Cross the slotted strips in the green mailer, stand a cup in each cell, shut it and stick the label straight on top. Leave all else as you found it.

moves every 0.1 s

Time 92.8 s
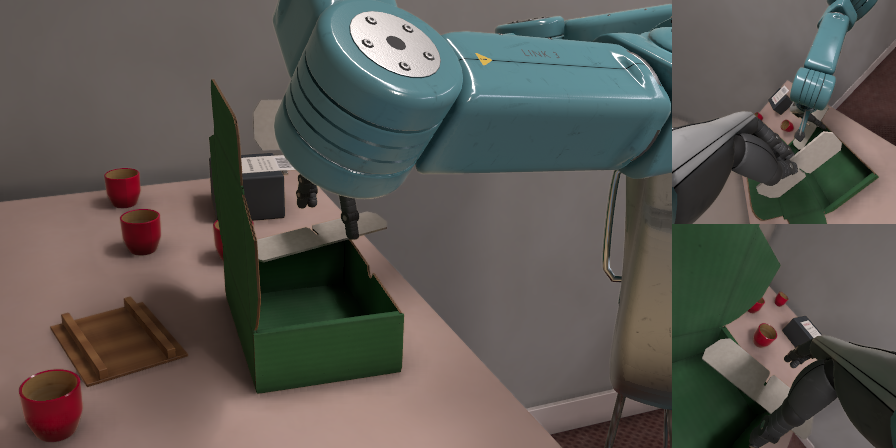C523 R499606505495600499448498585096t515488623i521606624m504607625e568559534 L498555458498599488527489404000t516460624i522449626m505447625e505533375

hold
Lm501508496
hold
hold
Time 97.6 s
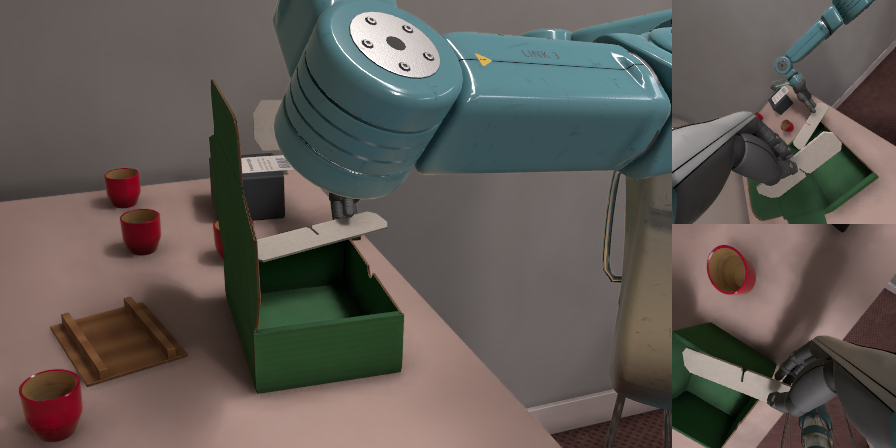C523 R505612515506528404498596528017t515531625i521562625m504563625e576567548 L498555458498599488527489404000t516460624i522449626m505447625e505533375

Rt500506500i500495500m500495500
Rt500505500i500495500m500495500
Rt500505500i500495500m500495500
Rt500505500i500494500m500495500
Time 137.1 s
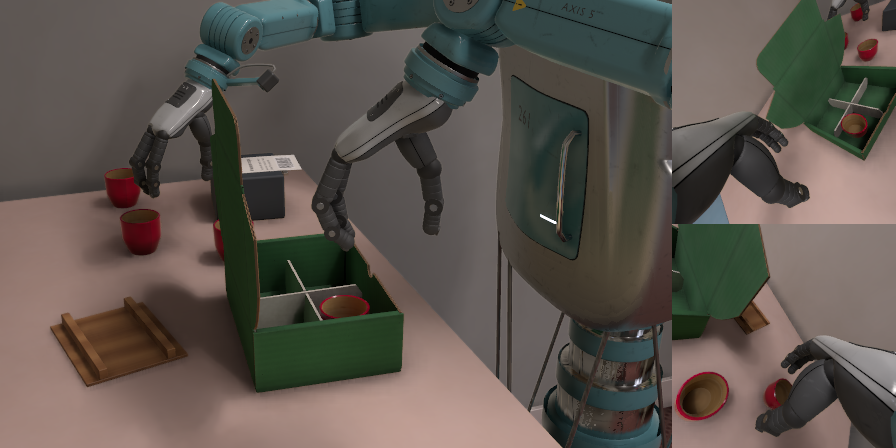C523 R446603532496600505426500433075t515501624i521591626m504592626e505557607 L513577429514599499599486495063t515492624i521414625m504414625e581535375

R457506506499485505500
R466503505501489508500
R479501504502493507500
R489500502502497504500
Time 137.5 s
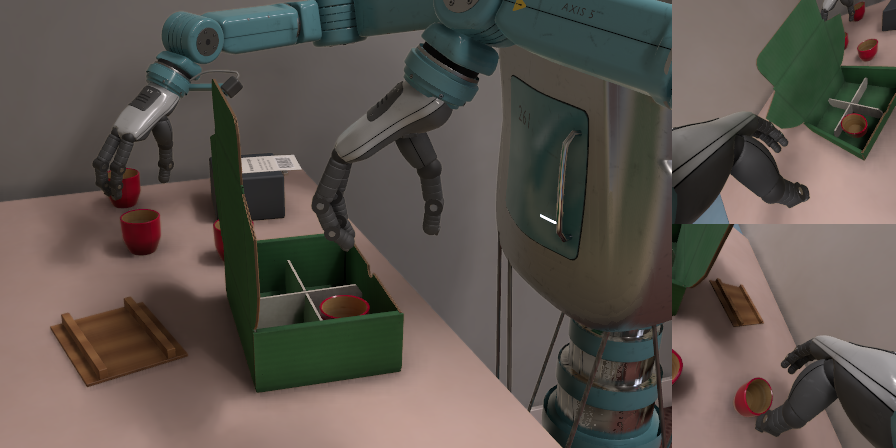C523 R430605534487599504439495421075t515501624i521591626m504592626e502558602 L513577429514599499599486495063t515492624i521414625m504414625e581535375

R496500500
hold
hold
hold
R500504501e500498501
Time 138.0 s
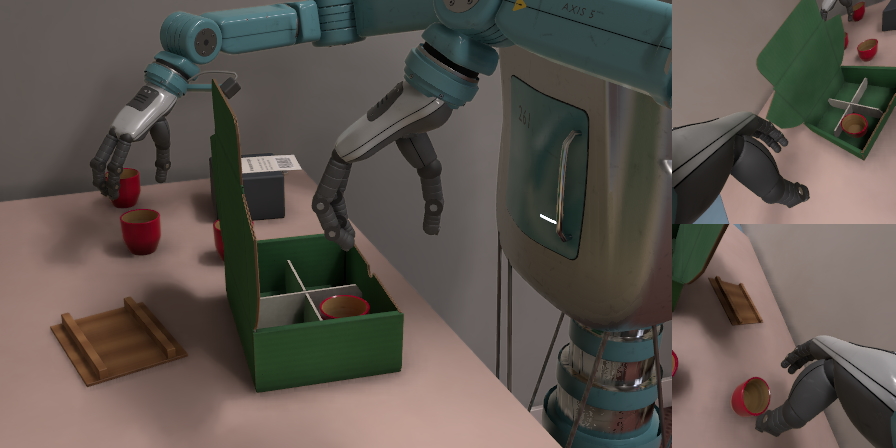C523 R430605534486599504439495421075t515501624i521591626m504592626e502558601 L513577429514599499599486495063t515492624i521414625m504414625e581535375

R500509501
R500516501
R500521500
R500524500
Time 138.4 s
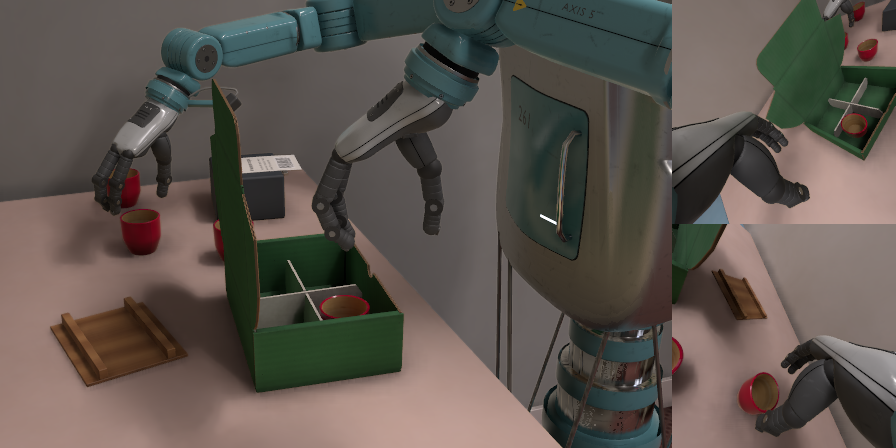C523 R429612534486599504439495421075t515501624i521591626m504592626e502560601 L513577429514599499599486495063t515492624i521414625m504414625e581535375

R500525500
R500521500
R501515499
R500508500
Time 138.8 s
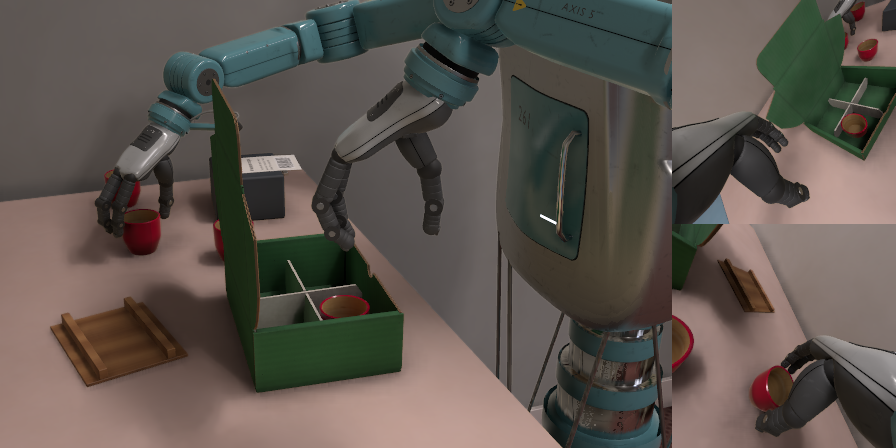C523 R430620534486599504439495421075t515501624i521591626m504592626e502563600 L513577429514599499599486495063t515492624i521414625m504414625e581535375

R500504500
hold
R500500500
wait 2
Rt500505500i500497500m500495500
hold
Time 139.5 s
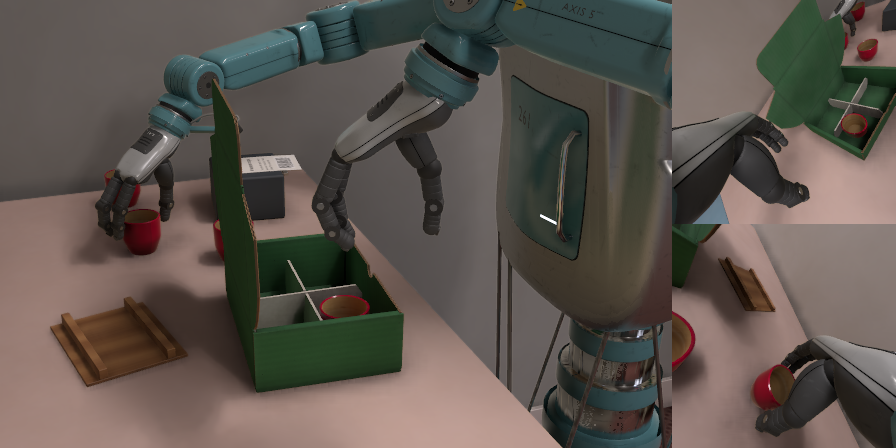C523 R430621534486599504439495421075t515501624i521591626m504592626e502564600 L513577429514599499599486495063t515492624i521414625m504414625e581535375

Rt500505500i500497500m500495500
Rt500505500i500496500m500495500
Rt500505500m500495500
Rt500505500i500496500m500495500
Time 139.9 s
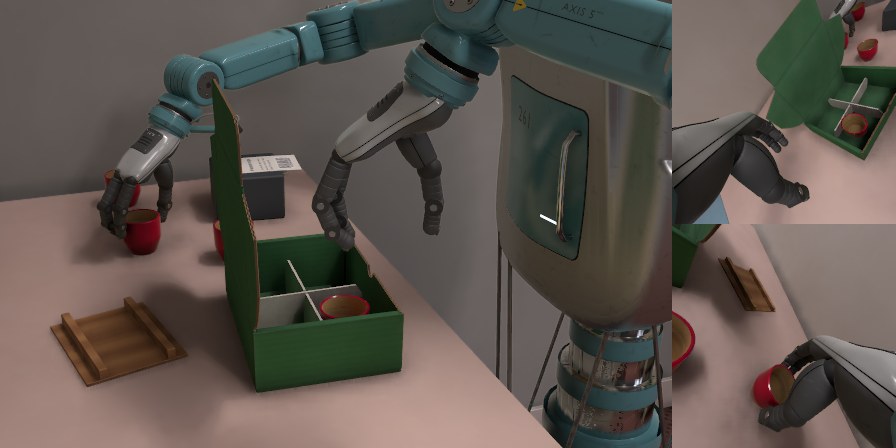C523 R430621534486599504439495421061t515509624i521586626m504584626e502564600 L513577429514599499599486495063t515492624i521414625m504414625e581535375

Rt500504500i500496500m500495500
Rt500504500m500495500
Rt500504500i501496500m500495500
Rt500504500i501496500m500494500
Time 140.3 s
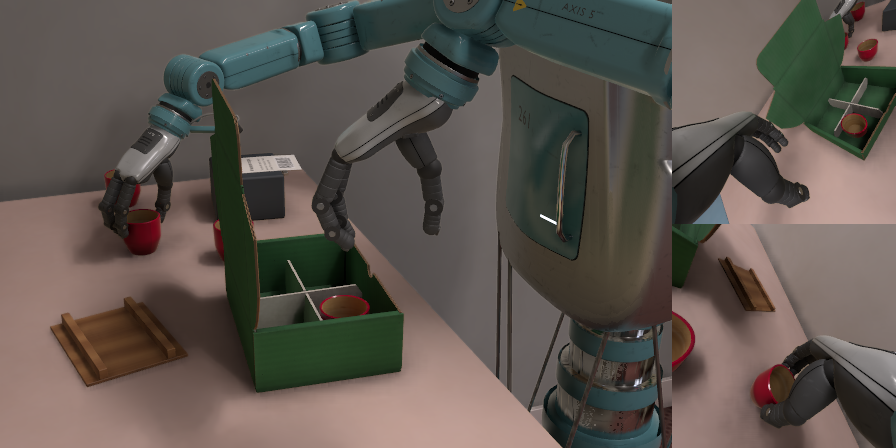C523 R429621534486599504439495421053t516513624i521582626m504579626e502564600 L513577429514599499599486495063t515492624i521414625m504414625e581535375

Rt500499500i500495500m500500499
Ri500499500
Rt500506499i500498499m500498499
Rt500512499i500496499m500495499
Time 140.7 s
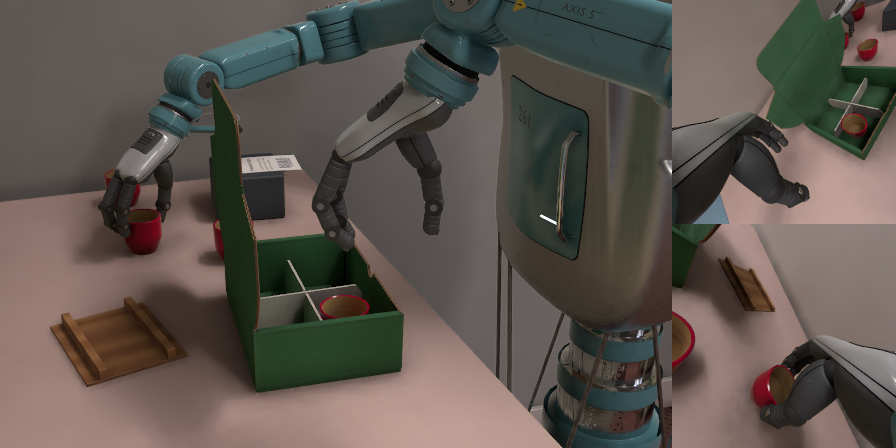C523 R429621534486599504439495421052t516512624i521580626m504578625e502564600 L513577429514599499599486495063t515492624i521414625m504414625e581535375

Rt500515498i500492499m500494499
hold
R500499500i499491499m501494499
R500495500t501513499
R499487498
